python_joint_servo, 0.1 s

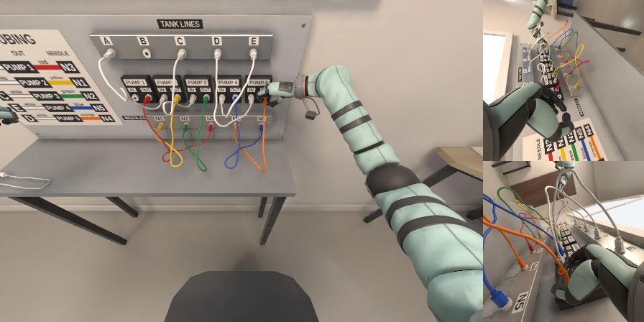R joints 64 33 -19 73 111 -72 -46, 642 -73 1074, 47 41 -78, 0 89 46, 3, tips 16 28 89, 16 49 92, 5 38 53. L joints 4 77 44 101 129 -99 -39, 422 511 1154, 58 27 -77, -42 91 0, 0, tips 15 -31 90, 16 -48 92, 5 -37 62. Torso joints 245. Base. Head 0 43. Camera 137 2 1367, 64 0 -77, 0 -100 0
right.servo_j([1.115, 0.572, -0.333, 1.280, 1.940, -1.256, -0.804])
right.gripper.move(0.003)
right.move_thumb(0.016, 0.028, 0.089)
right.move_index(0.016, 0.049, 0.092)
right.move_middle(0.005, 0.038, 0.053)
left.servo_j([0.070, 1.345, 0.774, 1.763, 2.254, -1.731, -0.687])
left.gripper.move(0.000)
left.move_thumb(0.015, -0.031, 0.090)
left.move_index(0.016, -0.048, 0.092)
left.move_middle(0.005, -0.037, 0.062)
torso.move(0.245)
base.move(0.000, 0.000, 0.000)
head.move(0.000, 0.749)

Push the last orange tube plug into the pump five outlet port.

right.servo_j([1.134, 0.559, -0.330, 1.228, 1.949, -1.265, -0.834])
right.gripper.move(0.000)
right.move_thumb(0.017, 0.046, 0.078)
right.move_index(0.019, 0.031, 0.080)
right.move_middle(0.005, 0.038, 0.052)
left.servo_j([0.078, 1.348, 0.760, 1.757, 2.250, -1.725, -0.691])
left.move_thumb(0.015, -0.031, 0.091)
